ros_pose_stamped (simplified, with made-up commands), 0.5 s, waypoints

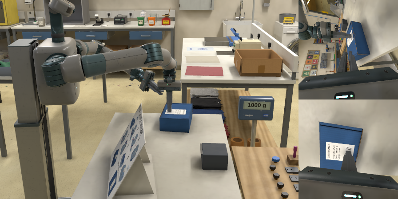R 617 114 893, 0 0 -100, -97 26 0, 0. L 585 288 941, 53 -80 -29, -36 10 -93, 8. Base. Camera 379 -1802 1617, 6 94 -33, 100 -7 -2
right_pose: {position: {x: 0.6170, y: 0.1143, z: 0.8932}, orientation: {x: 0.610, y: -0.792, z: 0.001, w: 0.000}}
right_gripper: {position: 0.0000}
left_pose: {position: {x: 0.5849, y: 0.2884, z: 0.9415}, orientation: {x: -0.324, y: 0.733, z: -0.589, w: 0.099}}
left_gripper: {position: 0.0082}
base: {forward: 0.0000, left: 0.0000, turn_left: 0.000}

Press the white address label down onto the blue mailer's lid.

right_pose: {position: {x: 0.6171, y: 0.1137, z: 0.9040}, orientation: {x: 0.610, y: -0.792, z: -0.001, w: -0.002}}
right_gripper: {position: 0.0004}
left_pose: {position: {x: 0.5844, y: 0.2884, z: 0.9419}, orientation: {x: -0.324, y: 0.733, z: -0.590, w: 0.099}}
left_gripper: {position: 0.0091}
base: {forward: 0.0002, left: -0.0007, turn_left: 0.000}
